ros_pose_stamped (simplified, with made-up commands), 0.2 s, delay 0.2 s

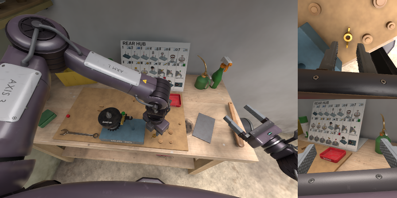R 415 -334 214, 86 51 0, 51 -86 0, 110. L 378 -6 76, 0 1 -100, -64 -77 0, 32. Base. Camera 131 2 623, 63 5 -78, 8 -100 0
right_pose: {position: {x: 0.4147, y: -0.3343, z: 0.2141}, orientation: {x: -0.682, y: -0.185, z: -0.683, w: 0.187}}
right_gripper: {position: 0.1100}
left_pose: {position: {x: 0.3780, y: -0.0057, z: 0.0760}, orientation: {x: -0.941, y: 0.337, z: 0.002, w: 0.002}}
left_gripper: {position: 0.0316}
base: {forward: 0.0000, left: 0.0000, turn_left: 0.000}

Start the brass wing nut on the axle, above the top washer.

right_pose: {position: {x: 0.4142, y: -0.3337, z: 0.2143}, orientation: {x: -0.681, y: -0.185, z: -0.683, w: 0.187}}
left_pose: {position: {x: 0.3776, y: -0.0074, z: 0.0637}, orientation: {x: -0.942, y: 0.335, z: -0.001, w: 0.001}}
base: {forward: -0.0001, left: 0.0000, turn_left: 0.000}
